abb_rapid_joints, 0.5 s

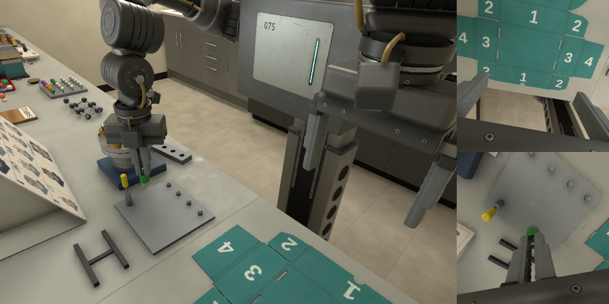R joints 112 7 -115 100 -65 17 133, 501 -63 149, 0 1 -100, -76 65 0, 6. L joints -26 139 40 121 -67 37 157, 424 345 323, 0 0 -100, 0 -100 0, 110. Torso joints 752. Base. Camera 697 438 517, -56 -63 -53, -76 65 3
T_ROB_R: MoveAbsJ [111.8,7.0,-114.5,100.1,-64.5,17.5,132.8], vmax, fine, tool0;
T_ROB_R: g_MoveTo 6.4;
T_ROB_L: MoveAbsJ [-26.1,139.2,40.3,120.5,-67.2,37.5,156.8], vmax, fine, tool0;
T_ROB_L: g_MoveTo 110.0;
Set_torso [751.8];
Set_base [0.0,0.0,0.0];

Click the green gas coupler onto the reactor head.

T_ROB_R: MoveAbsJ [122.0,24.4,-116.2,114.3,-66.9,21.7,123.5], vmax, fine, tool0;
T_ROB_R: g_MoveTo 0.0;
T_ROB_L: MoveAbsJ [-26.1,139.2,40.3,120.6,-67.1,37.4,156.8], vmax, fine, tool0;
